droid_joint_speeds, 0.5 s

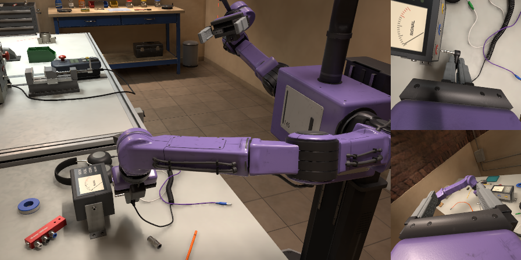R joints 143 72 88 136 88 36 48, 378 -62 447, 61 79 -7, 73 -60 -32, 94. L joints 106 26 68 60 111 81 -83, 651 107 86, 6 -47 -88, -99 -10 -1, 10. Torso joints 667. Base. Camera 692 800 610, -25 -86 -45, -96 27 2

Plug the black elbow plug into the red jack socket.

[0.00, 0.00, 0.00, 0.00, 0.00, 0.00, 0.00, 0.00, -0.04, -0.08, 0.01, -0.17, 0.00, 0.04, -0.09, 1.00, 0.000, 0.000, 0.000, 0.000]
